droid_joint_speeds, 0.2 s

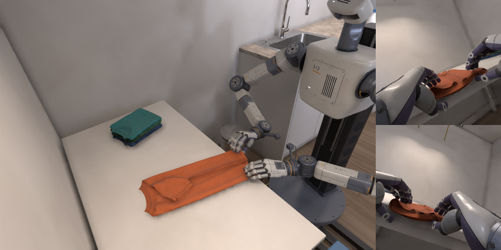R joints 45 38 -98 111 -65 -69 125, 518 -29 801, 79 41 -45, 50 -1 86, 21, tips 15 28 125, 21 64 126, 4 64 126, -12 65 122, -28 90 109. L joints 20 45 -62 114 -57 -40 114, 529 85 783, 67 -43 -60, -67 1 -75, 54, tips 15 -13 124, 21 -81 126, 4 -81 125, -12 -81 122, -28 -84 110. Torso joints 605. Base. Camera 995 637 1567, -27 -76 -59, -92 39 -8

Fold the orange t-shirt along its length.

[-0.01, -0.01, 0.00, -0.01, -0.01, -0.01, 0.00, 0.85, 0.000, 0.006, 0.000, 0.000, -0.012, 0.000, 0.000, -0.011, 0.000, 0.000, -0.012, 0.000, 0.000, -0.015, -0.001, 0.00, 0.00, 0.00, 0.00, 0.00, 0.00, 0.00, 0.44, 0.000, 0.000, 0.000, 0.000, 0.000, 0.000, 0.000, 0.000, 0.000, 0.000, 0.000, 0.000, 0.000, 0.000, 0.000, 0.000, 0.000, 0.000, 0.00]
